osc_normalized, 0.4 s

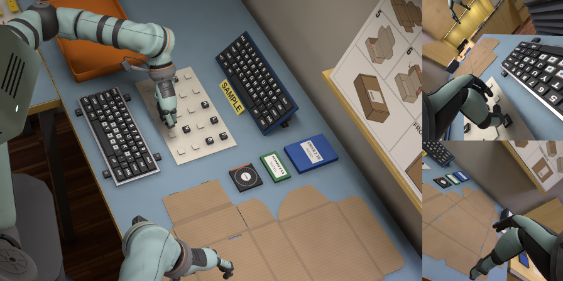R 445 -260 202, 0 0 -100, 100 0 0, 81, tips 13 -10 103, 18 89 104, 3 90 105. L 498 235 37, 0 0 -100, -17 98 0, 11, tips 15 -23 91, 14 -56 91, 5 -37 62. Base. Camera 238 -795 1393, 21 56 -80, 96 -26 7

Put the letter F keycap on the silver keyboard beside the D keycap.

[0.000, 0.000, 0.000, 0.000, 0.000, 0.000, -1.00, 0.000, 0.000, 0.000, 0.000, 0.000, 0.000, 0.000, 0.000, 0.000, 0.508, -0.213, -0.016, 0.000, 0.000, 0.000, 0.72, 0.000, 0.000, 0.000, 0.000, 0.000, 0.000, 0.000, 0.000, 0.000, 0.000, 0.000, 0.000]
